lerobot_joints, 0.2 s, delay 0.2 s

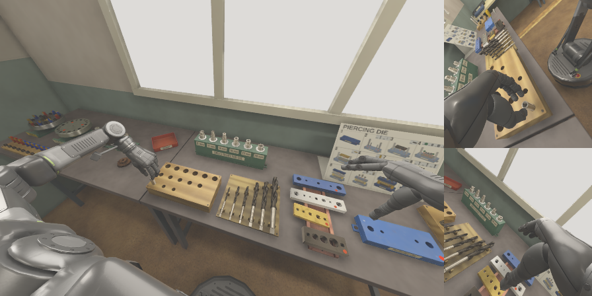R joints 90 85 -78 136 -101 42 -150, 385 -207 314, 24 29 -93, 81 46 36, 96, tips 15 -12 123, 21 106 124, 4 106 125, -13 107 122, -28 104 102. L joints 22 80 -29 81 119 -84 -96, 340 481 109, 0 0 -100, -6 100 0, 22, tips 15 -29 124, 24 -66 125, 6 -66 126, -10 -40 66, -22 -39 59. Torso joints 373. Base. Head 21 41. Camera 70 32 626, 70 28 -65, 36 -93 0
{"right_j1.pos": 89.6, "right_j2.pos": 84.7, "right_j3.pos": -77.9, "right_j4.pos": 135.8, "right_j5.pos": -100.5, "right_j6.pos": 42.1, "right_j7.pos": -149.5, "right_grip.pos": 100, "right_thumb_x.pos": 14.9, "right_thumb_y.pos": -12.0, "right_thumb_z.pos": 123.1, "right_index_x.pos": 21.1, "right_index_y.pos": 105.6, "right_index_z.pos": 124.2, "right_middle_x.pos": 4.0, "right_middle_y.pos": 106.3, "right_middle_z.pos": 125.3, "right_ring_x.pos": -12.5, "right_ring_y.pos": 106.7, "right_ring_z.pos": 121.6, "right_little_x.pos": -28.1, "right_little_y.pos": 104.4, "right_little_z.pos": 102.2, "left_j1.pos": 21.6, "left_j2.pos": 79.8, "left_j3.pos": -28.6, "left_j4.pos": 80.7, "left_j5.pos": 119.1, "left_j6.pos": -83.8, "left_j7.pos": -95.7, "left_grip.pos": 23, "left_thumb_x.pos": 15.0, "left_thumb_y.pos": -28.5, "left_thumb_z.pos": 124.0, "left_index_x.pos": 23.7, "left_index_y.pos": -66.1, "left_index_z.pos": 125.5, "left_middle_x.pos": 5.9, "left_middle_y.pos": -65.7, "left_middle_z.pos": 125.5, "left_ring_x.pos": -10.1, "left_ring_y.pos": -39.8, "left_ring_z.pos": 65.9, "left_little_x.pos": -21.6, "left_little_y.pos": -38.8, "left_little_z.pos": 59.4, "t1.pos": 373.4, "forward.pos": 0.0, "left.pos": 0.0, "turn_left.pos": 0.0, "pan.pos": 21.4, "tilt.pos": 40.8}

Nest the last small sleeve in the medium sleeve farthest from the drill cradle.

{"right_j1.pos": 89.6, "right_j2.pos": 84.7, "right_j3.pos": -77.9, "right_j4.pos": 135.8, "right_j5.pos": -100.5, "right_j6.pos": 42.1, "right_j7.pos": -149.5, "right_grip.pos": 100, "right_thumb_x.pos": 14.9, "right_thumb_y.pos": -12.0, "right_thumb_z.pos": 123.1, "right_index_x.pos": 21.1, "right_index_y.pos": 105.6, "right_index_z.pos": 124.3, "right_middle_x.pos": 3.9, "right_middle_y.pos": 106.3, "right_middle_z.pos": 125.3, "right_ring_x.pos": -12.6, "right_ring_y.pos": 106.7, "right_ring_z.pos": 121.6, "right_little_x.pos": -28.2, "right_little_y.pos": 104.3, "right_little_z.pos": 102.2, "left_j1.pos": 20.5, "left_j2.pos": 78.2, "left_j3.pos": -29.3, "left_j4.pos": 79.7, "left_j5.pos": 117.7, "left_j6.pos": -82.3, "left_j7.pos": -96.9, "left_grip.pos": 14, "left_thumb_x.pos": 15.0, "left_thumb_y.pos": -32.6, "left_thumb_z.pos": 124.6, "left_index_x.pos": 23.7, "left_index_y.pos": -60.8, "left_index_z.pos": 125.5, "left_middle_x.pos": 5.9, "left_middle_y.pos": -60.4, "left_middle_z.pos": 125.5, "left_ring_x.pos": -10.2, "left_ring_y.pos": -39.8, "left_ring_z.pos": 65.8, "left_little_x.pos": -21.4, "left_little_y.pos": -38.8, "left_little_z.pos": 59.5, "t1.pos": 373.4, "forward.pos": 0.0, "left.pos": 0.1, "turn_left.pos": 0.0, "pan.pos": 21.5, "tilt.pos": 40.7}
